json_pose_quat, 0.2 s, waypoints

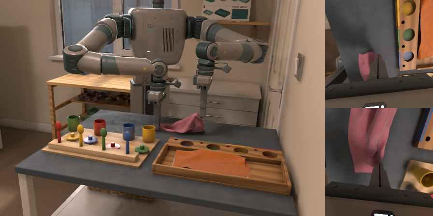R 529 -110 21, 0 0 -100, 88 -48 0, 2. L 633 56 105, 0 0 -100, 87 -49 0, 1. Base. Camera 1738 -414 505, -92 25 -30, 25 97 3
{"right": {"position": [0.529, -0.110, 0.021], "rotation": [0.001, 0.861, 0.508, 0.001], "gripper": 0.002}, "left": {"position": [0.633, 0.056, 0.105], "rotation": [0.000, 0.862, 0.507, 0.000], "gripper": 0.001}, "base": [0.000, 0.000, 0.000]}

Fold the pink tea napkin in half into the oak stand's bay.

{"right": {"position": [0.524, -0.109, 0.036], "rotation": [0.002, 0.861, 0.508, 0.001], "gripper": 0.005}, "left": {"position": [0.624, 0.063, 0.120], "rotation": [0.003, 0.861, 0.508, 0.001], "gripper": 0.000}}
